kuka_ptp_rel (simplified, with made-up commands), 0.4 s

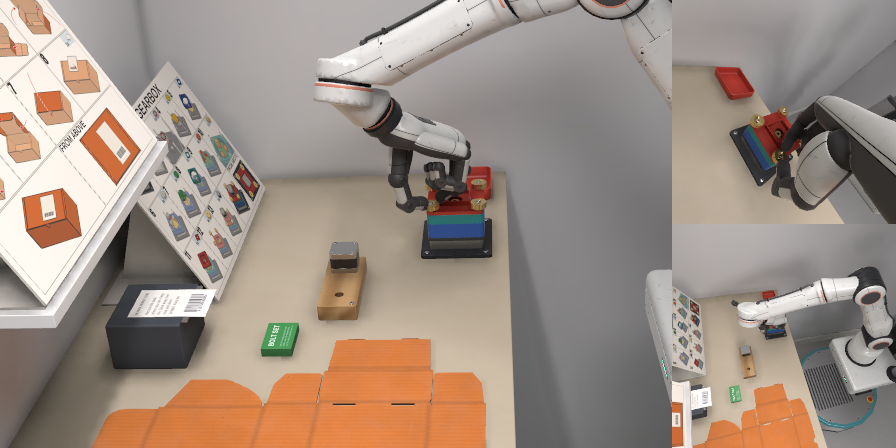R joints 11 26 92 -63 115 107, 507 -203 883, -4 -3 -100, -87 -49 5, 6, tips 21 46 155, 26 84 157, 9 63 93, -14 60 83, -31 58 75. Torso joints 405. Base. Camera 423 1433 1677, 13 -89 -44, -99 -11 -9

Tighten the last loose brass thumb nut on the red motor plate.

PTP_REL {A1 4.37, A2 6.17, A3 -9.43, A4 2.70, A5 13.97, A6 7.31}
GRIP(0.0)
SET_thumb({thumb_x 0.1, thumb_y 2.3, thumb_z -1.9})
SET_index({index_x 0.4, index_y -2.5, index_z -2.2})
SET_middle({middle_x 0.0, middle_y 0.6, middle_z -1.1})
SET_ring({ring_x 0.1, ring_y 1.0, ring_z -0.3})
SET_little({little_x -0.4, little_y 0.9, little_z -2.0})
